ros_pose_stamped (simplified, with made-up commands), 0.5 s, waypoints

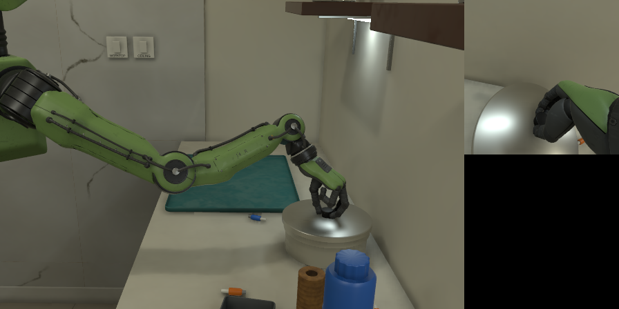R 605 -559 104, 3 2 -100, 38 -93 -1, 19, tips 14 29 124, 23 62 125, 6 64 125, -10 43 56. Base. Camera -250 -1201 585, 62 72 -31, 76 -65 1
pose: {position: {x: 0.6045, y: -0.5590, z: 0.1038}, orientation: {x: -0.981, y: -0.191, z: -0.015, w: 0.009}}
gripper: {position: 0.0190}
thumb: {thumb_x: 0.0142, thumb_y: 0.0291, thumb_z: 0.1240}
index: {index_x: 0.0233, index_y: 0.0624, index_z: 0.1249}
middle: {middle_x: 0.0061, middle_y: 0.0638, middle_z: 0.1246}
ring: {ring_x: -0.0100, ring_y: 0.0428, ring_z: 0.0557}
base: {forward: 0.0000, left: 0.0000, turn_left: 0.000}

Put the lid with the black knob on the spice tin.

pose: {position: {x: 0.6045, y: -0.5583, z: 0.1198}, orientation: {x: -0.981, y: -0.191, z: -0.015, w: 0.010}}
gripper: {position: 0.0431}
thumb: {thumb_x: 0.0142, thumb_y: 0.0145, thumb_z: 0.1241}
index: {index_x: 0.0235, index_y: 0.0781, index_z: 0.1249}
middle: {middle_x: 0.0054, middle_y: 0.0792, middle_z: 0.1247}
ring: {ring_x: -0.0100, ring_y: 0.0408, ring_z: 0.0597}
base: {forward: 0.0000, left: 0.0000, turn_left: -0.001}
